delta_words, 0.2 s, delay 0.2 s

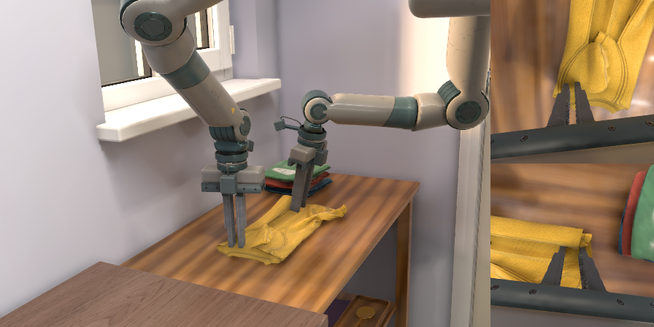R 110 488 1331, -19 98 10, 49 0 87, 26. L -44 488 1118, 0 100 0, 97 0 -24, 10. Base. Camera 1285, -1 27 96, 100 5 0

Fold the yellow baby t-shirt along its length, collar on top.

R right 2 up 6 away 1 ccw 2 tipright 1 open 1 L left 1 up 2 near 1 tipaway 0 B500500500
